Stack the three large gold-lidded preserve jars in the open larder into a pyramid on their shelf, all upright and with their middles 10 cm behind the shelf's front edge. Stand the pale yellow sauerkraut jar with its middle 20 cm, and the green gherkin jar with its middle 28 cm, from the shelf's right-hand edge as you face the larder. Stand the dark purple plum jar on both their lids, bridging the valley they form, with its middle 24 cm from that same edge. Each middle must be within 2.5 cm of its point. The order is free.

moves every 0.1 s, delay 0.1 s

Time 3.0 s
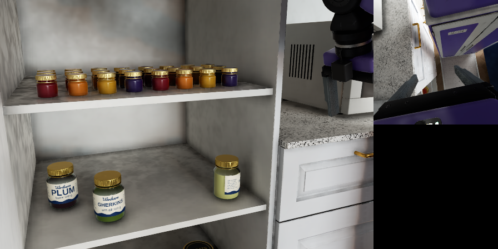C515 R589546420528594521544506411110e621498341

R497547478501499488500e492521485
R491547484502496486500e493519495
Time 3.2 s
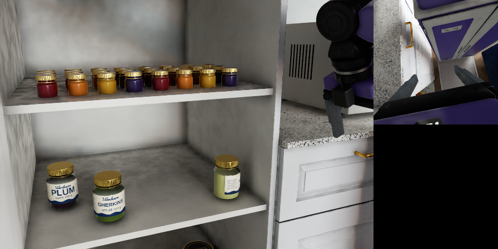C515 R590557414535591521544504410110e619504335

R485543488504493486500
R480537492505490486500
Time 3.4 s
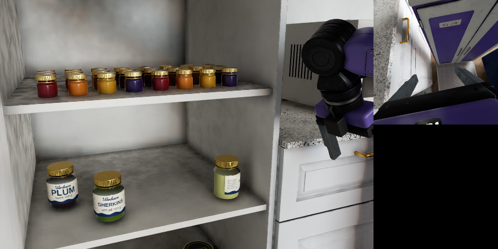C515 R587567411544586525548501412110e618508334

R477530495506488487500
R475525497507486489500
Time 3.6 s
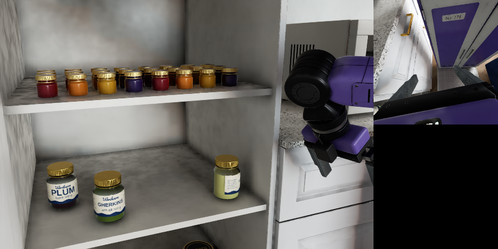C515 R583575410550580532555499416110e616511336

R474519499508485491500
R473514502509485492500
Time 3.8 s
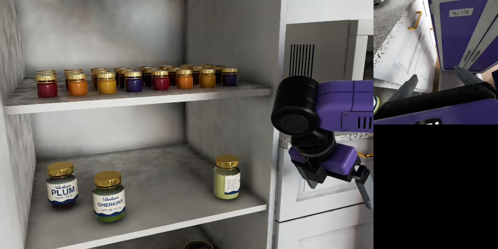C515 R577580409552574542564499423110e615514339

R472510505509485494500
R471507507510484495500
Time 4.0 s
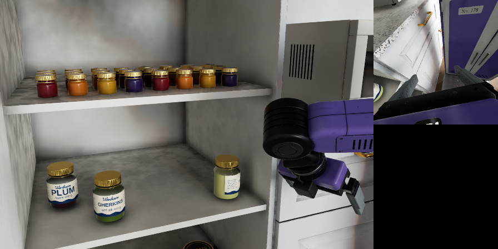C515 R571583410551568553572500430110e614516342

R471505509510484496500
R471503511510485497500
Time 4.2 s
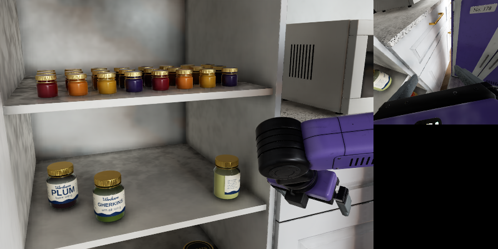C515 R565584411546561564580502440110e612517346

R471501514510484498500
R470500515511484498500
